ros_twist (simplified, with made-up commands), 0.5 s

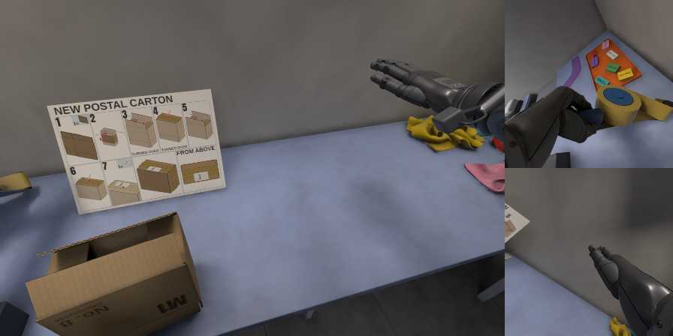R 559 -296 1113, 56 15 -82, 79 21 58, 30, tips 55 104 74, 27 144 96, 4 154 102, -17 145 98, -39 121 88. L 502 631 984, -1 0 -100, 34 -94 0, 17, tips 15 -31 125, 21 -63 126, 4 -62 125, -13 -60 121, -28 -59 109. Base. Head -2 37. Camera 114 -2 1359, 75 -2 -66, -3 -100 0

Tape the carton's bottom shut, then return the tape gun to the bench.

right_twist: {linear: {x: -0.001, y: 0.000, z: 0.000}, angular: {x: 0.00, y: 0.00, z: 0.00}}
right_gripper: {position: 0.030}
right_thumb: {thumb_x: 0.000, thumb_y: 0.000, thumb_z: 0.000}
right_index: {index_x: 0.000, index_y: 0.000, index_z: 0.000}
right_middle: {middle_x: 0.000, middle_y: 0.000, middle_z: 0.000}
right_ring: {ring_x: 0.000, ring_y: 0.000, ring_z: 0.000}
right_little: {little_x: 0.000, little_y: 0.000, little_z: 0.000}
left_twist: {linear: {x: -0.090, y: -0.025, z: 0.143}, angular: {x: 0.18, y: -0.10, z: -0.90}}
left_gripper: {position: 0.002}
left_thumb: {thumb_x: -0.003, thumb_y: 0.000, thumb_z: 0.000}
left_index: {index_x: 0.001, index_y: 0.003, index_z: -0.002}
left_middle: {middle_x: 0.000, middle_y: 0.000, middle_z: 0.000}
left_ring: {ring_x: 0.000, ring_y: 0.000, ring_z: 0.000}
left_little: {little_x: 0.000, little_y: 0.000, little_z: 0.000}
cmd_vel: {linear: {x: 0.000, y: 0.000}, angular: {z: 0.000}}
head: {pan: 0.00, tilt: 0.00}
